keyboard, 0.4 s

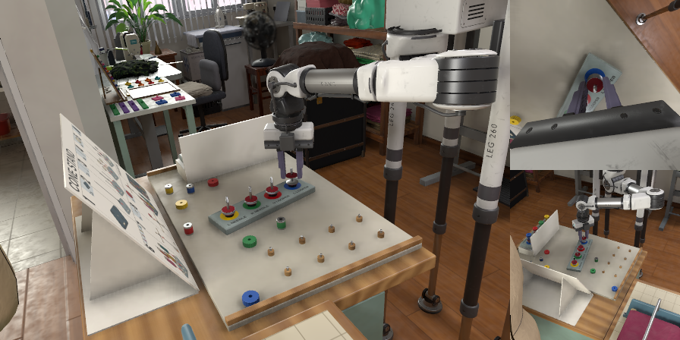R 45 438 871, 0 100 0, 98 0 -18, 28. Base. Camera 501, -4 44 90, 99 10 0

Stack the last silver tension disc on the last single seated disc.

> f10 z13
